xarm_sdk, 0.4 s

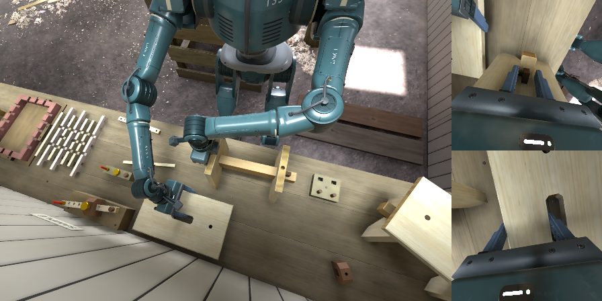R 606 -143 33, 3 42 -91, 100 -7 0, 81. L 437 -82 145, 0 -1 -100, -100 4 0, 34. Base. Camera 637 88 826, -31 -16 -94, -22 97 -9
right.set_servo_cartesian([605.9, -143.4, 33.0, 179.7, -24.9, 86.1])
right.set_gripper_position(622)
left.set_servo_cartesian([437.0, -81.9, 144.8, -180.0, -0.3, -92.6])
left.set_gripper_position(262)
base.move(0.0, 0.0, 0.0)

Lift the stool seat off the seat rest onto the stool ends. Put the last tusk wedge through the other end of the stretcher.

right.set_servo_cartesian([606.0, -143.3, 33.2, 179.7, -24.9, 86.1])
right.set_gripper_position(547)
left.set_servo_cartesian([437.1, -81.8, 151.8, -180.0, -0.3, -92.5])
left.set_gripper_position(274)
base.move(-0.1, 0.0, 0.0)
